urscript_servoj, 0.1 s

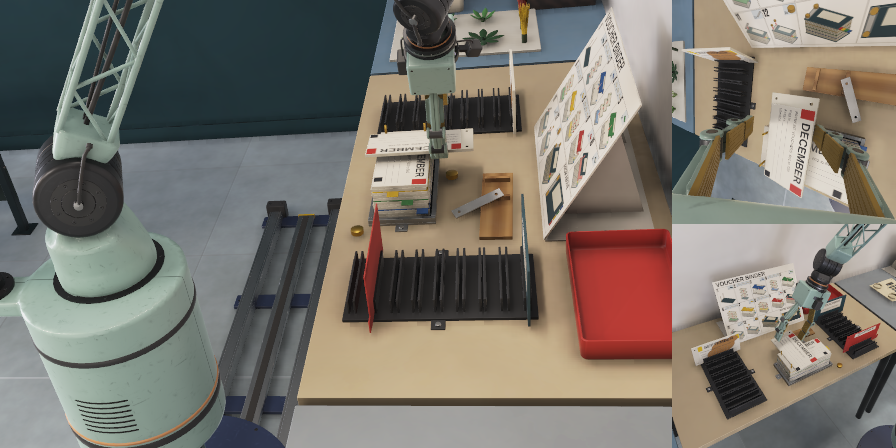R joints 69 27 122 49 32 -21, 397 -568 135, 42 1 -91, -91 0 -42, 117. Torso joints 12. Camera -1107 -678 942, 81 19 -56, 13 -98 -13
servoj([1.1976, 0.4674, 2.1301, 0.8519, 0.5566, -0.3707])
rq_move(86)
set_torso([0.012])

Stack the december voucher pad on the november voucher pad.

servoj([1.1124, 0.4878, 2.0788, 0.5221, 0.5119, 0.0012])
rq_move(72)
